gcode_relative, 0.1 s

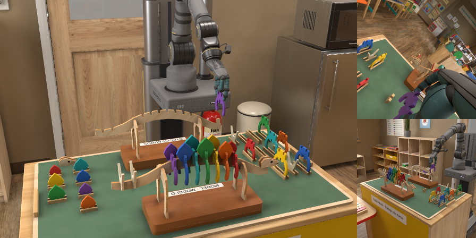R 499 -16 237, 0 0 -100, 100 -2 0, 27, tips 13 12 104, 13 67 105, 5 37 56. Base. Camera 1583 -530 653, -87 30 -39, 32 95 0

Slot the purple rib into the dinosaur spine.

G91 G1 X-0.8 Y-21.3 Z9.1 A0.0 B0.0 C0.0 S12.2
